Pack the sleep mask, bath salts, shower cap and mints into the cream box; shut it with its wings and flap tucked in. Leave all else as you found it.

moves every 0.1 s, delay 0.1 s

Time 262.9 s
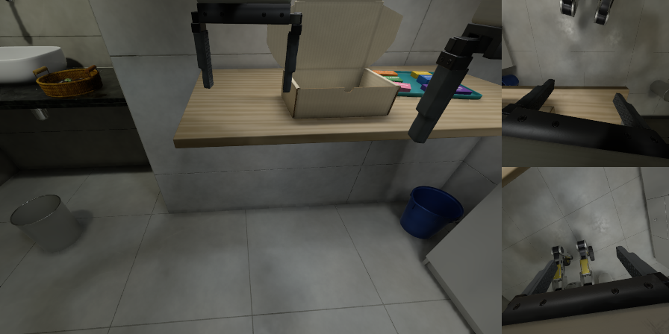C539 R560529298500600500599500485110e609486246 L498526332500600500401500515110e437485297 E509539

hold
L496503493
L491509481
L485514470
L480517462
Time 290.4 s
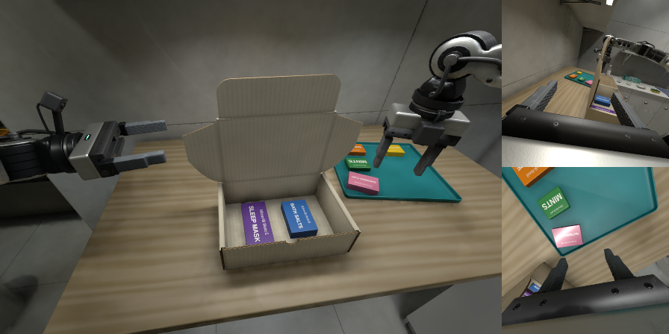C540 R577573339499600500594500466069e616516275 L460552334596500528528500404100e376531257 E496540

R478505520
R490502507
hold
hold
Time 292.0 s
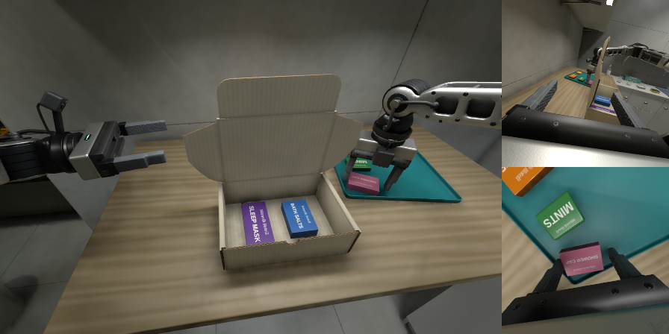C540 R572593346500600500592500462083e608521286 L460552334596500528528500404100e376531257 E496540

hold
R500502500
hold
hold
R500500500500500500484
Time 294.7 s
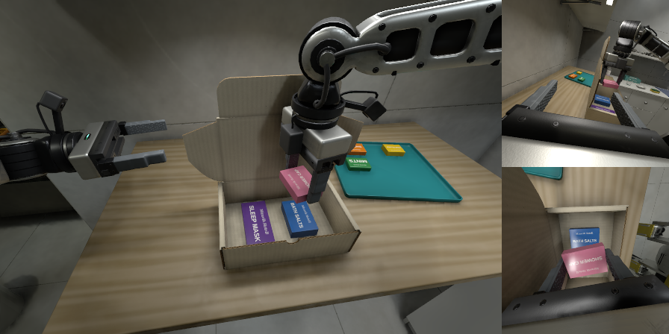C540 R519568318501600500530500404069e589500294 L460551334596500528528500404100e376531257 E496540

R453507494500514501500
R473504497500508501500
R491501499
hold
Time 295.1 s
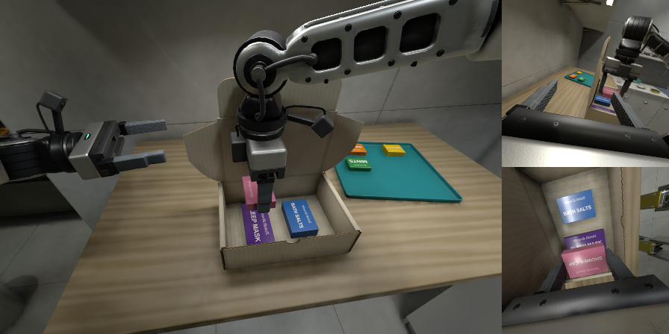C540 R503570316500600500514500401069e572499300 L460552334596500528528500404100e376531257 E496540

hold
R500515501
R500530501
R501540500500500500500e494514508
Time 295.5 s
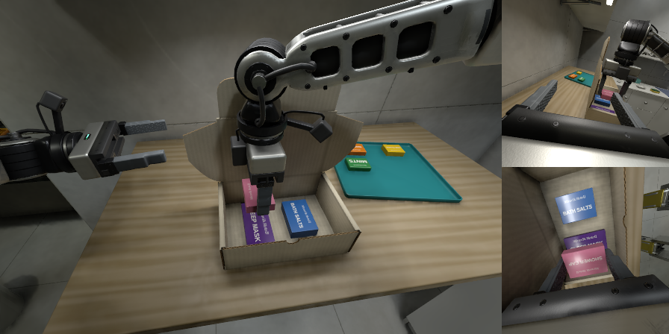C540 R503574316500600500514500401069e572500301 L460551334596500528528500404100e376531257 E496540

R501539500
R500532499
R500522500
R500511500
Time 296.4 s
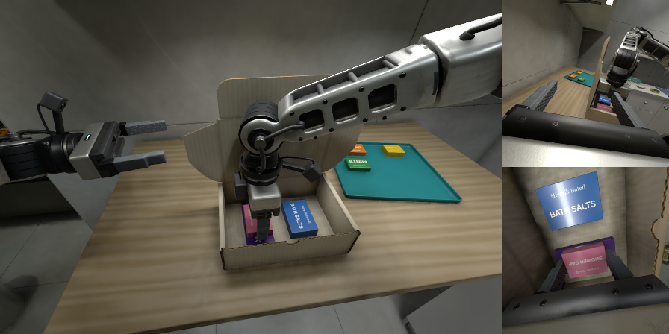C540 R504591316500600500514500401069e569508304 L460552334596500528528500404100e376531257 E496540

hold
hold
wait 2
R500483500
R501466500
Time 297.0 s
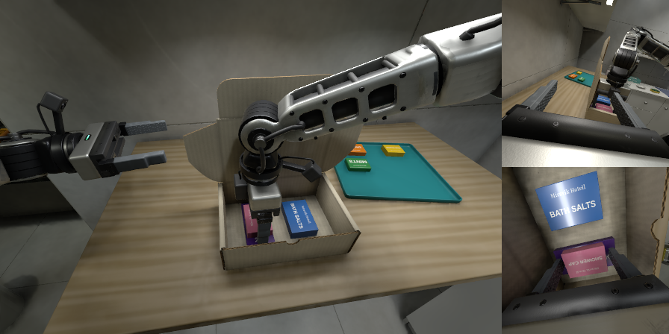C540 R504591316500600500514500401084e569508304 L460552334596500528528500404100e376531257 E496540

R504453500
R511452500500501500500
R530462501500502500500e530483482
R550477500500503499500e545491477
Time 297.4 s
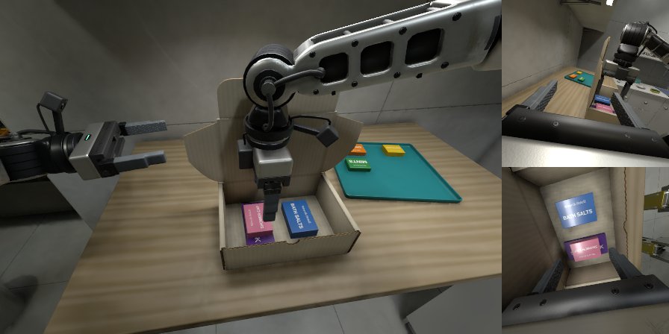C540 R507571316499600500513500401084e574500300 L460552334596500528528500404100e376531257 E496540

R561487500500503500500e553500473
R563490500499503500500
R564491502499503499500
R564493504500503499500
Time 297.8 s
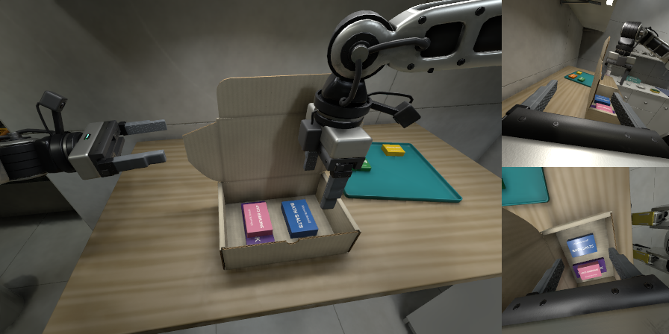C540 R532565316499600500509500400084e595499289 L460551334596500528528500404100e376531257 E496540

R563496511500503499500e538515468
R560498519500504499500e528514474
R554503532500504499500e516513487
R546509542500504499500e504509500
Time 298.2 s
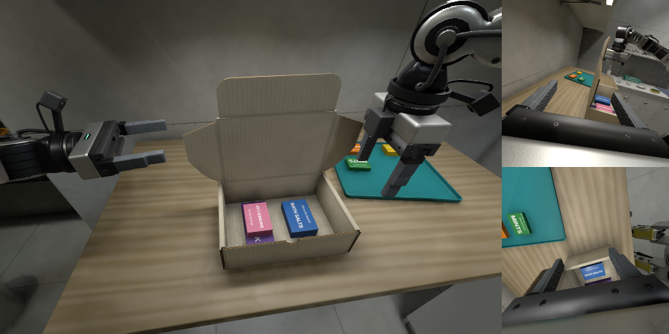C540 R558563322499600500504500400084e612506276 L460551334596500528528500404100e376531257 E496540

R535514551500504499500
R525517557500504499500
R516519560500503499500
R510521560501503500500
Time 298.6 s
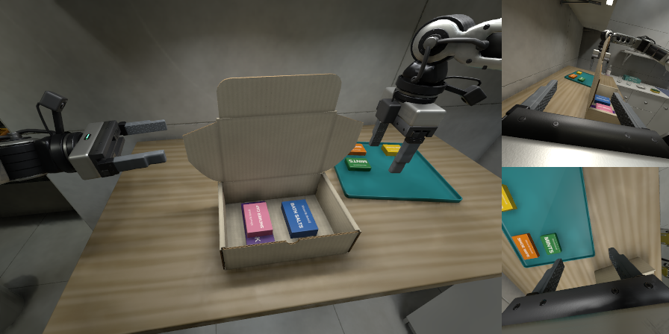C540 R572569344500600499498499400084e610509280 L460552334596500528528500404100e376531257 E496540

R505519555501503500500
R504516545501502499500
R501510527501501499500
hold
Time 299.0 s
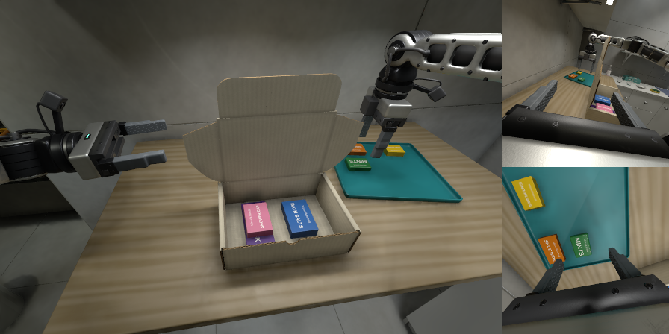C540 R575576364500600499495499400084e596514294 L460552334596500528528500404100e376531257 E496540

hold
hold
R499513502501500500481
R499526502
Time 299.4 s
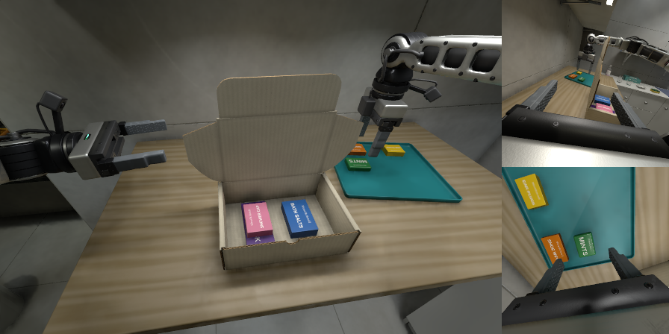C540 R574577365500600500494500400083e594515296 L460552334596500528528500404100e376531257 E496540

R500534501
R500533501e497510504
R499527500e497509504
R499519500
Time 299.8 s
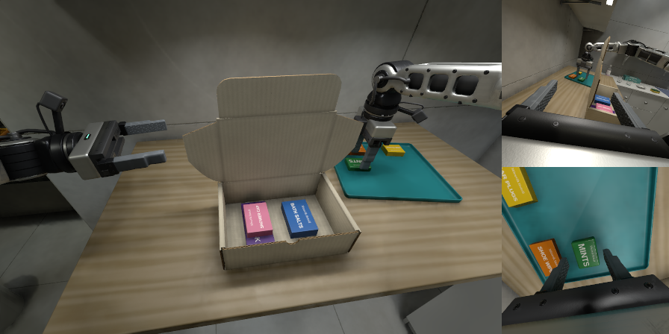C540 R574590366500600500495500400065e594520297 L460552334596500528528500404100e376531257 E496540

R500510500
R500503500500500500500
R500500500
hold
R500500500500500500477
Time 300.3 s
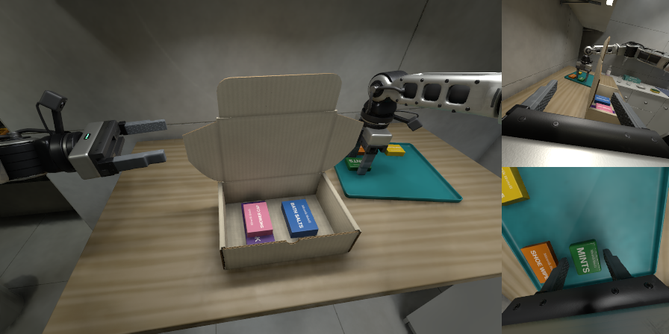C540 R574594366500600500495500400065e593522298 L460551334596500528528500404100e376531257 E496540

hold
hold
hold
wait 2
R500484500
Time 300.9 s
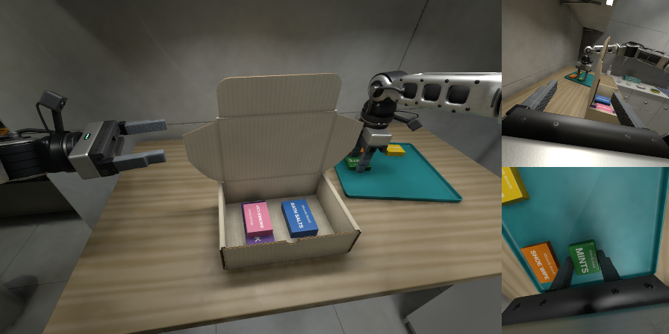C540 R574594366500600500495500400045e593522298 L460551334596500528528500404100e376531257 E496540

R500467499
R500457493500499500500
R501459483
R502463466500498500500
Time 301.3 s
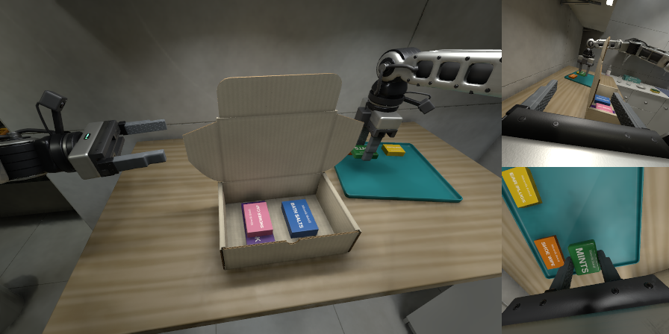C540 R574580364500600500495500400045e595517296 L460551334596500528528500404100e376531257 E496540

R502468449500497500500
R499472440499496500500e537486458
R492476439499496500500e530490461
R475484445499495500500e518494474
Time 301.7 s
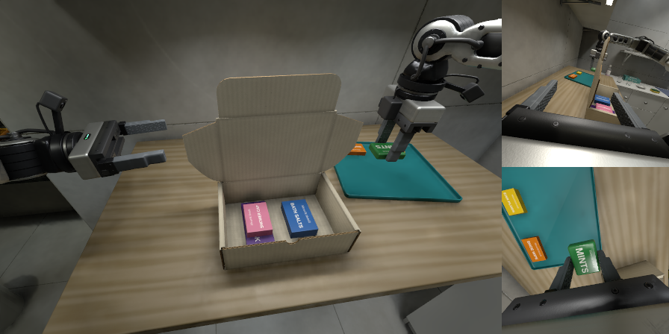C540 R574567342500600501500501400045e609510282 L460551334596500528528500404100e376531257 E496540

R459492452499495500500e505494490
R445499465499495500500e490489508
R438505475499495500500e477485521
R434510484499495500500
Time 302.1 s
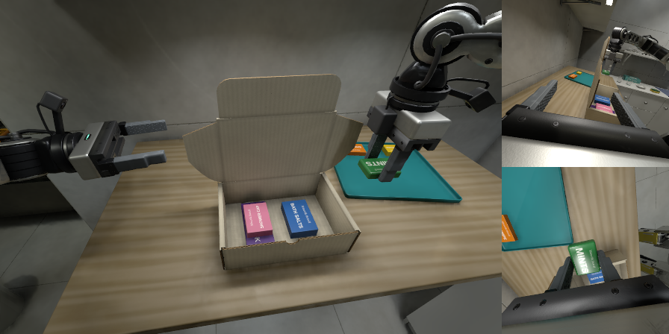C540 R556564325500600501507501400045e612506276 L460552334596500528528500404100e376531257 E496540

R434512489499496501500
R440512492499497501500
R450510494500497501500
R470506497e478495513
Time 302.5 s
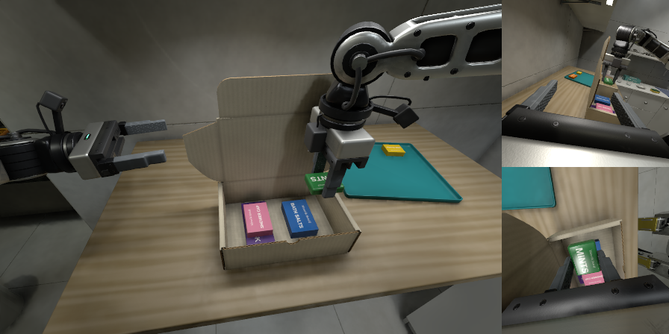C540 R530569320501600500513500401045e597501289 L460552334596500528528500404100e376531257 E496540

hold
hold
hold
R499514500
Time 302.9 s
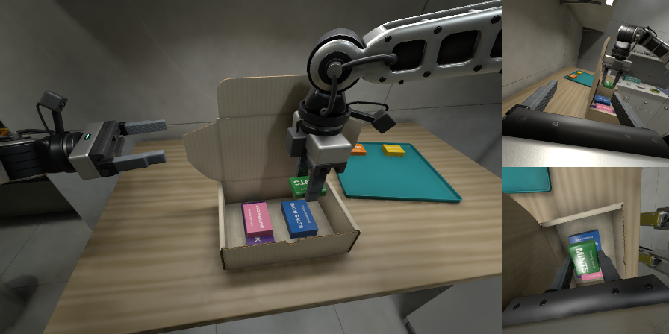C540 R525570319500600500514500401045e591500293 L460552334596500528528500404100e376531257 E496540

R499528500
R499536500
R499535500
R499528500
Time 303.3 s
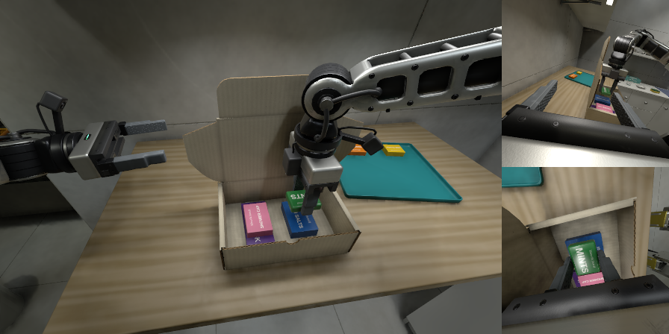C540 R525582319500600500514500401045e590504295 L460552334596500528528500404100e376531257 E496540

R500520500
R500510500
hold
hold
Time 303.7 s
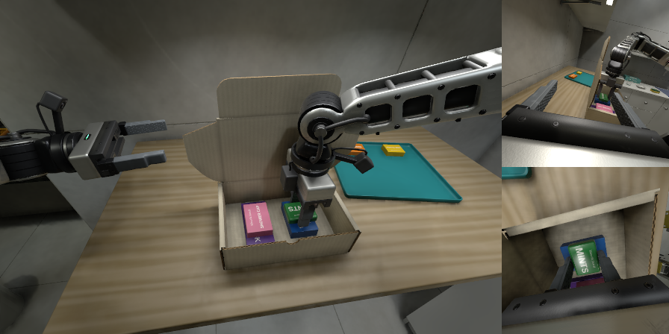C540 R525589319500600500514500401045e589509297 L460552334596500528528500404100e376531257 E496540

R500500500500500500515
hold
hold
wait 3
R500481501e501488495
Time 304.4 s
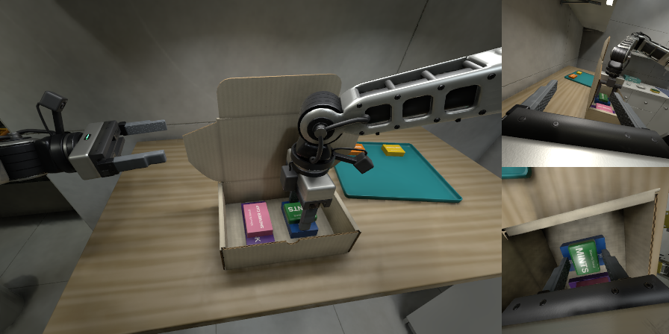C540 R525589319500600500514500401060e589509297 L460552334596500528528500404100e376531257 E496540

R501463501500500501500
R508452501500500505500
R518454501499501512500
R531466503498502522500e555511459
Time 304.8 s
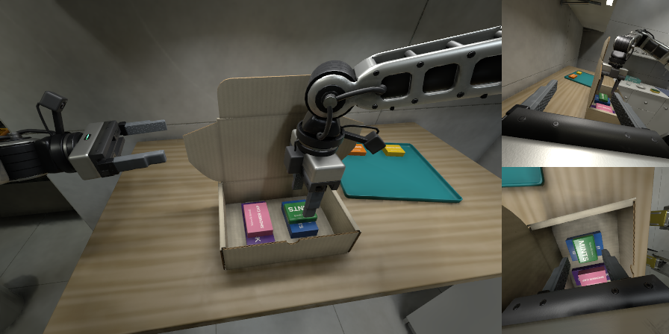C540 R526576320497600500514501401060e593504293 L460552334596500528528500404100e376531257 E496540

R542479505497502530500e563529448
R549485507497502535500e559542442
R553483509497503539500
R550482512497503542500
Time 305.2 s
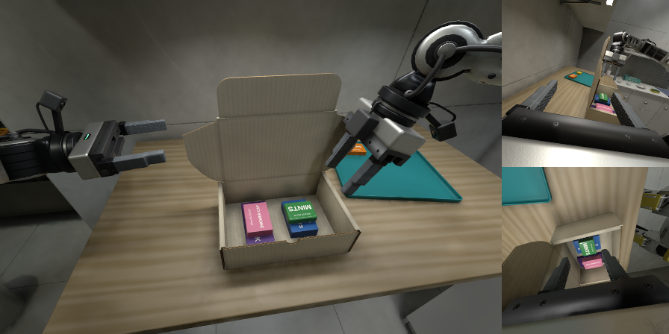C540 R542564322458591498510502401060e617514273 L460551334596500528528500404100e376531257 E496540

R543482518497503543500
R532482529497503543500
R521482540497503543500
R508485546498503540500
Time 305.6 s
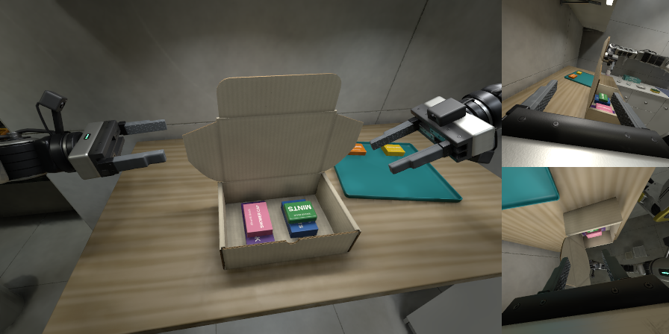C540 R561557329413549497504502400060e625527261 L460551334596500528528500404100e376531257 E496540

R496489546499503534500e477513546
R492493534499502523500e478512536
R494496516
R498498503500500503500
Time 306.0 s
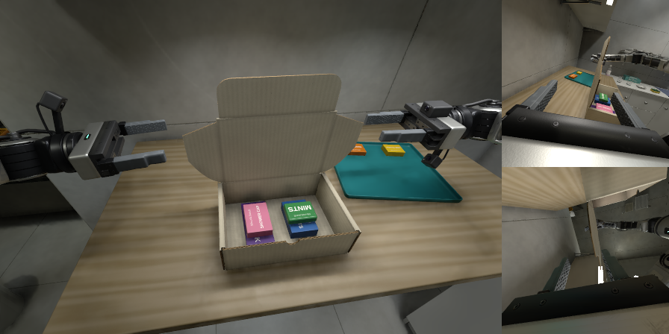C540 R562552347400502500500500400060e616532277 L460552334596500528528500404100e376531257 E496540

R499499499
R499500500500500500540
R491500500500498499500 L508500502500502500500
R478499498500495499500 L520498504500505500500
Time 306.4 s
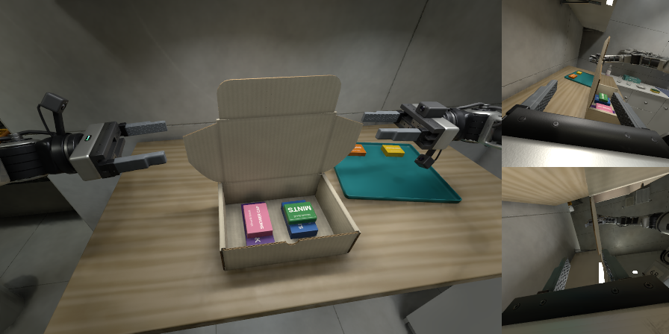C540 R561552348400500500500500400074e616533278 L460552334596500528528500404100e376531257 E496540

R463499498500492500500 L533499508500508500500
R453499499500489500500 L544500511500511500500
R452500498500489500500e480499523 L546500511500511500500
R458500497499490500500e480499522 L542500509500510500500
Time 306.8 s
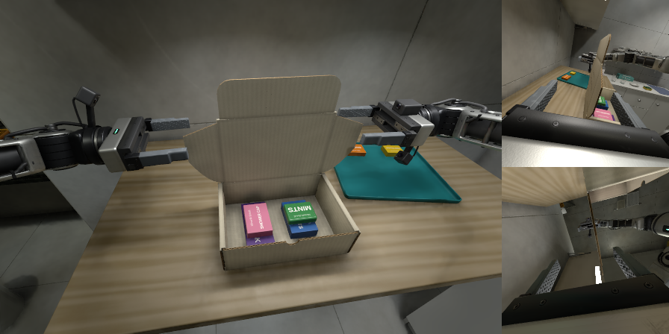C540 R547552347401500489511500401100e611534284 L473552337599500517517500401100e382532269 E496540

R468500493500493500500e488499512 L533500503500506500500e521499525
R476500489e499498501 L526499497
R486499485500500500500 L518499489
R494500482500502500500 L511499484500499500500
